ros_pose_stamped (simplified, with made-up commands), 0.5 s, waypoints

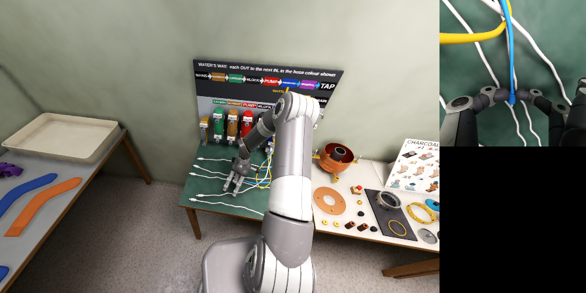R 560 -50 789, -8 7 -99, -76 65 11, 10, tips 0 -19 158, 30 125 157, 0 15 161, -30 124 157. Base. Head -8 48. Camera 18 145 1711, 66 -9 -74, -14 -99 0
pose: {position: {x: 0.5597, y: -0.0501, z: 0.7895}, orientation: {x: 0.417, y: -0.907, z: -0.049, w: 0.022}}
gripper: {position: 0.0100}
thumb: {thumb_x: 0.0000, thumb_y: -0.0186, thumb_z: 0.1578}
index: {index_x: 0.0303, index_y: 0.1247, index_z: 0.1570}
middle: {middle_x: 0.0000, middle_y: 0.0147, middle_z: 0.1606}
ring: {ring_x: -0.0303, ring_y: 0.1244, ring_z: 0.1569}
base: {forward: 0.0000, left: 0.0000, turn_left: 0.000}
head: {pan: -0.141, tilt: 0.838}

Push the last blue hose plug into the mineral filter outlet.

pose: {position: {x: 0.5596, y: -0.0499, z: 0.7978}, orientation: {x: 0.417, y: -0.907, z: -0.052, w: 0.019}}
gripper: {position: 0.0000}
thumb: {thumb_x: 0.0000, thumb_y: 0.0021, thumb_z: 0.1447}
index: {index_x: 0.0303, index_y: 0.1106, index_z: 0.1681}
middle: {middle_x: 0.0000, middle_y: -0.0169, middle_z: 0.1371}
ring: {ring_x: -0.0303, ring_y: 0.1093, ring_z: 0.1681}
base: {forward: -0.0001, left: 0.0000, turn_left: 0.000}
